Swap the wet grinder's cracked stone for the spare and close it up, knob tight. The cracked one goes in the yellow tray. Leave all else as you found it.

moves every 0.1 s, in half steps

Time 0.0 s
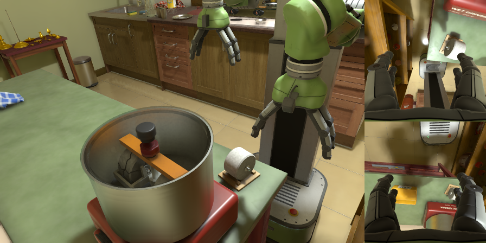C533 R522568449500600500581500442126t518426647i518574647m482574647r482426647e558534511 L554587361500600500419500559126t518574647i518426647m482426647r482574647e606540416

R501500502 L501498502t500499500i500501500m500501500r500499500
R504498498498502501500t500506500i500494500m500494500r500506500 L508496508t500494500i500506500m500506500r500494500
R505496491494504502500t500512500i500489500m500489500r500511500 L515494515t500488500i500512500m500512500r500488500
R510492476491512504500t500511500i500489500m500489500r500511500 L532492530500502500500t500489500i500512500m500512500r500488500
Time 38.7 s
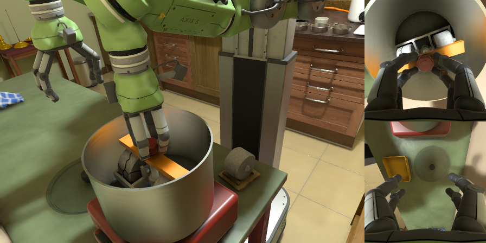C533 R434556386500600500429500430094t518445646i518555647m482555647r482446646e473521447 L480571344501600500540500409029t519522646i518477647m482477647r482523647e539522393

L501498502500606500500
L503498501500606500500
L503498503500606500500
L503498503500606500500e500494500
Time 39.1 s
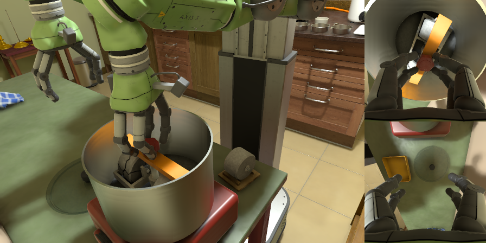C533 R434556386500600500429500430094t518445646i518555647m482555647r482446646e473521447 L480571344501600500462500407029t519522646i518477647m482477647r482523647e539518393

L503498501500606500500e499504498
L501498502500606500500
L501498502500606500500e499498498
L501498502501606502500
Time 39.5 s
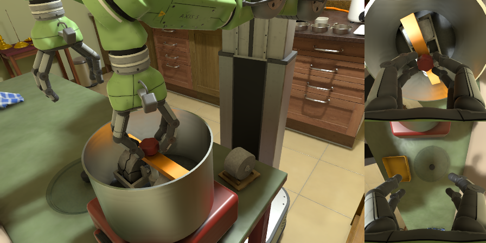C533 R434555386500600500429500430094t518445646i518555647m482555647r482446646e473521447 L480571344501600500407501463029t519522646i518477647m482477647r482523647e539518394

L503500501501606502500
L503498501500606500500
L503498503500606500500
L503498501500606500500
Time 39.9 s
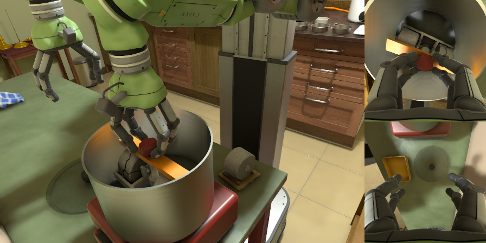C533 R434555386500600500429500430094t518445646i518555647m482555647r482446646e473521447 L480571344500600500408500540029t519522646i518477647m482477647r482523647e540514394

L503500501500606500500
L501498502500606500500t500495500i500505500m500505500r500495500
L501498502500606500500t500491500m500510500
L503498503501584502500t500496500i500505500m500505500r500495500
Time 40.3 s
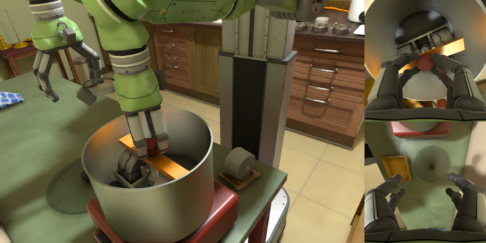C533 R434556386500600500429500430094t518445646i518555647m482555647r482446646e473521447 L480571344500600500475500597022t519518646i518480647m482481647r482520647e540511394

L503500503501540502500t500496500i500505500m500505500r500495500
Lt500501500i500505500m500499500r500495500
Lt500499500i500503499m500503499r500497499
Lt500495498i500508497m500509497r500493497
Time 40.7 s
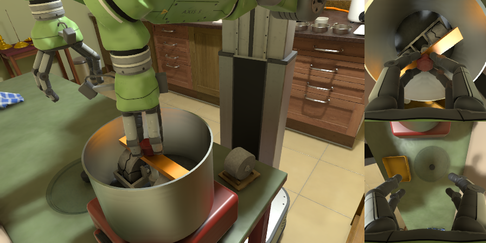C533 R434556386500600500429500430094t518445646i518555647m482555647r482446646e473521447 L480571344499600500492500600018t519516646i518483647m482483647r482516647e540511394

Lt500490496i500513494m500515494r500488494
Li500514494r500488495
L501498502500476500500t499494498i500509497m500509497r500493498
L501496502500434500500i500508497r500494498
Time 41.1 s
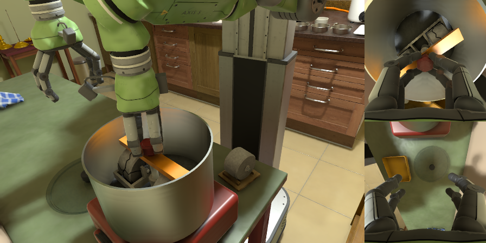C533 R434556386500600500429500430094t518445646i518555647m482555647r482446646e473521447 L480571344500600500485500599014t519514646i518484646m482486646r482514646e540512394

L501496502500404500500
L501498502500394500500i500509497r500492497
L503498503497394499500t500493497i500510496m500511495r500491496
L503498503499394498500t500491497i500512496m500513495r500490496
